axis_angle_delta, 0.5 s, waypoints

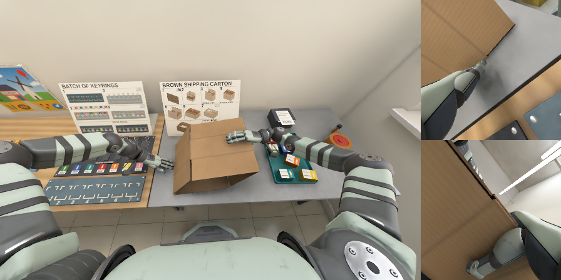R 471 -139 147, -4 79 -61, -4 61 79, 81, tips 13 -6 102, 17 89 104, 3 89 105, -11 90 102. L 443 252 12, -4 24 -97, -11 96 24, 25, tips 46 -87 62, 22 -121 81, 3 -129 86, -15 -121 82. Base. Head -4 54. Camera 128 -6 669, 59 -4 -81, -7 -100 0

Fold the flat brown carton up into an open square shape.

right position: 0.0 0.1 0.0; thumb: 0.0 0.0 0.0; index: 0.0 0.1 0.0; middle: 0.0 0.0 0.0; ring: 0.0 -0.1 0.0
left position: 0.0 0.0 -0.1; rotation: 0.53 -0.48 0.70 1.1; gripper: 2.8; thumb: 0.0 0.0 0.0; index: 0.0 0.0 0.0; middle: -0.1 -0.4 -0.9; ring: 0.0 0.0 0.0
base: 0.1 0.0 0.0
